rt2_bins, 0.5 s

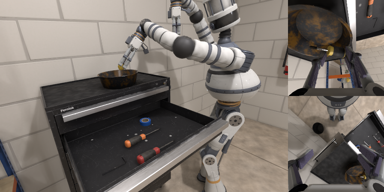R 282 -13 1215, 0 0 -100, 0 100 0, 120. L 568 216 1087, 55 31 -77, -42 90 6, 53. Camera 329 981 1174, 17 -93 -33, -99 -15 -7

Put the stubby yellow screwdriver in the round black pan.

0 128 128 128 128 128 128 0 135 98 124 129 127 131 163
